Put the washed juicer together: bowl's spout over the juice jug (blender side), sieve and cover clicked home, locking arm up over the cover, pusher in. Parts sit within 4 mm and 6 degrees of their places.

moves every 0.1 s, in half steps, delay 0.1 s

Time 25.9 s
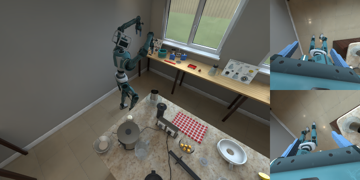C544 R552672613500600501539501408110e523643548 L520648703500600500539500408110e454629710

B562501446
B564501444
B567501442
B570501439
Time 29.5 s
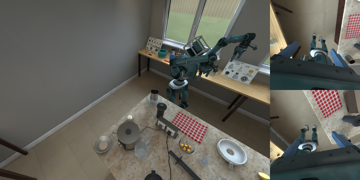C544 R657673461501600500411501455110e590643486 L745648499500600501411500455110e747629566

B523501479
B519501483
B515501487
B512501490
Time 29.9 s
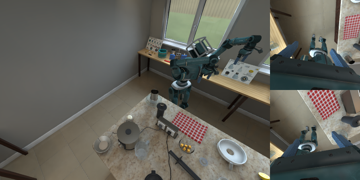C544 R656673455501600500408501460110e590643482 L745648488500600501409500460110e751629554

B507501494
B503500497
B502502495
B505504488
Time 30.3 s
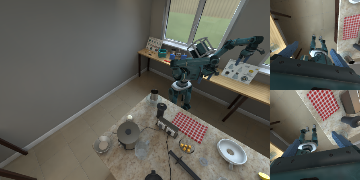C544 R655673453501600500408501461110e590643482 L745648485500600500408500461110e752629551

B508508479
B512511471
B515514463
B519517454
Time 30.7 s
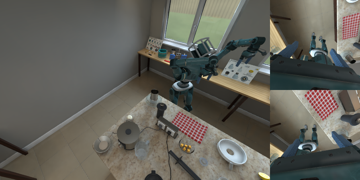C544 R653673452501600500405501468110e590643486 L745648477500600500405500468110e757629542

B522520447
B525522440
B527524434
B529525429
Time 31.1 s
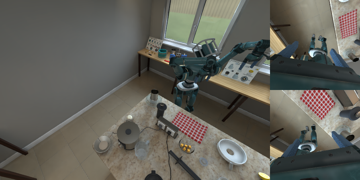C544 R648673451501600500401501485110e591643494 L743648459500600500401500485110e766629521

B531527424
B533528420
B535529417
B536530415
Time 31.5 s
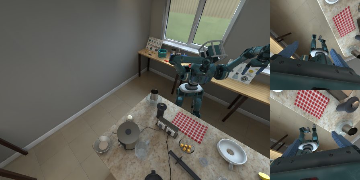C544 R640673450501600500400501508110e595643505 L734648437500600500400500508110e771629492

B536531414
B535531414
B535530414
B535529416
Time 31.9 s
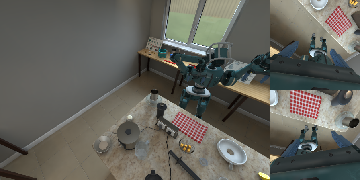C544 R632673451501600499405501532110e602643516 L720648415500600500405500532110e769629460

B534528418
B533528422
B531527426
B528525432
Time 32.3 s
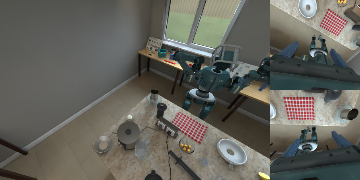C544 R624673454501600499415501553110e610643524 L702648399501600500415500553110e760629431

B525522437
B523520444
B520518450
B517515458
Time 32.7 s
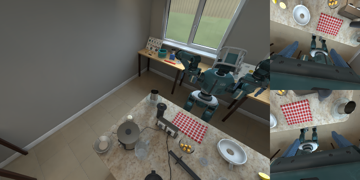C544 R619673457501600499425501566110e617643529 L687648390501600500425500566110e749629412

B513512466
B510510475
B506507484
B503503492
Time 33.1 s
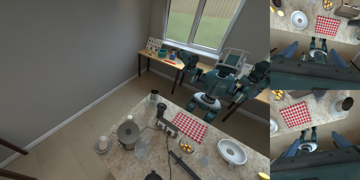C544 R617673459501600499431501572110e621643531 L679648387501600500431500572110e743629403

hold
hold
hold
hold
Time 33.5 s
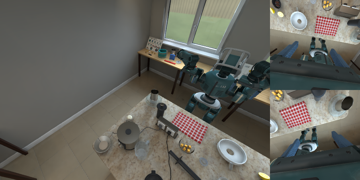C544 R617673460501600499431501572110e621643531 L679648387501600500431500572110e743629403

L514534489500488500491e531510473
L527568482502476500482e558524444
L538592476502466502500e573538426
L542600473500462502483e572548422
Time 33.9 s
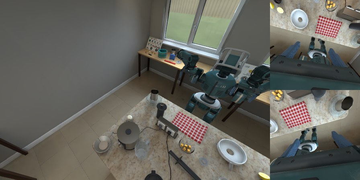C544 R617673460501600499431501572110e621643531 L684660384500600500421500562092e753633394

L542606475500462502500e568560421
L540606476502462502491e560570425
L542606473502462502500e555578430
L544604473500462502491e553582437
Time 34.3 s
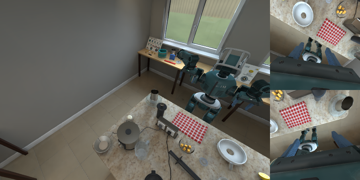C544 R617673460501600499431501572110e621643531 L692682378498600500407498538074e766647378

L544604473500462500500e551578451
L542606475500460500490e549580460
L542606475500460500500
L542604473500462502490
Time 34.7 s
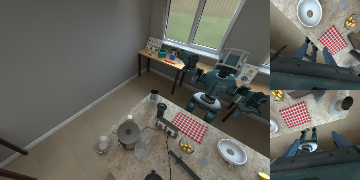C544 R617673459501600499431501572110e621643531 L701704373497600499401498510055e777664369

L544604473500462502500
L544606475500462500491e548586486
L544606475498462500500
L544606473498462500496
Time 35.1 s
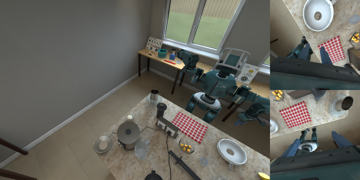C544 R617673459501600499431501572110e621643531 L710726367496600498402496483037e787681367

L544604473498462502500
L544604473500462500500
L544604473498462500500
L544604473498462500500
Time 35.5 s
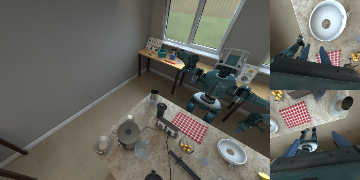C544 R617673459501600499431501572110e621643531 L719748362496600497410495456034e796696370

L544602475498462500500
L542596475498464500500
L535580481498470500500e520518516
L527562484498478500500e514506511
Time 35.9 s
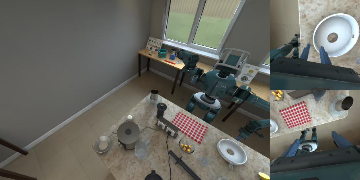C544 R617673459500600499431501572110e621643531 L727768357497600495424494435034e802703375

L515536491498488500500e507502503
Le502502500
hold
L500498500500500500500
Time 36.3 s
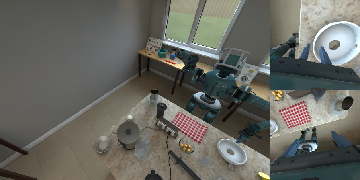C544 R617673459501600499431501572110e621643531 L729772355497600494428494431034e803703376

L500502500
L500514502
L500528502
L500542502
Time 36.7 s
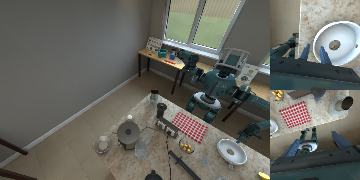C544 R617673459500600499431501572110e621643531 L729775356497600495428494431034e803703375

L500550500
L498552500
L498546498
L500534498
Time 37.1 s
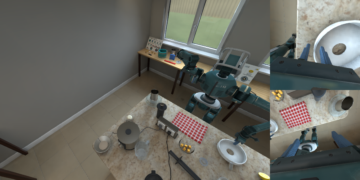C544 R617673459500600499431501572110e621643531 L729785356497600495428494431034e799702372

L500520498498500500500
L500510498
hold
hold
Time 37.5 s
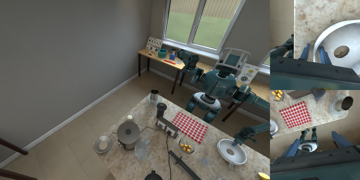C544 R617673459500600499431501572110e621643531 L729788355497600494428493431034e798702371

L500500500500500500466
hold
hold
hold
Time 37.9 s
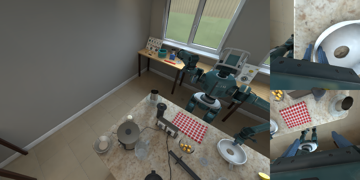C544 R617673459500600499431501572110e621643531 L729788355497600494428493431012e798702371

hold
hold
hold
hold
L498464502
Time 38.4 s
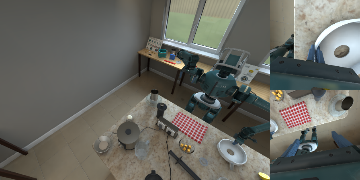C544 R617673459500600499431501572110e621643531 L729788355497600494428493431005e798702371

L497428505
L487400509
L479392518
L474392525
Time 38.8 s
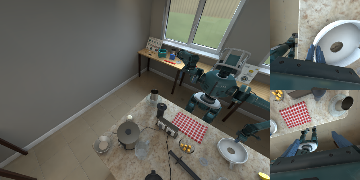C544 R617673460500600499431501572110e621643531 L727770358496600493428493431007e802702375

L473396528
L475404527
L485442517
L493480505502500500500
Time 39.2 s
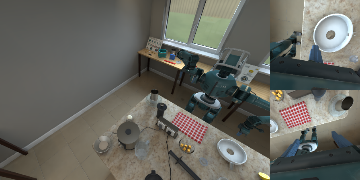C544 R617673460501600499431501572110e621643531 L722752362497600493428493431000e799700373

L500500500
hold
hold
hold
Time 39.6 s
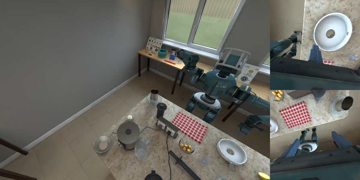C544 R617673459500600499431501572110e621643531 L722752362497600494428494431000e799700372

hold
hold
L509528492500500500516
L520556486500498500532
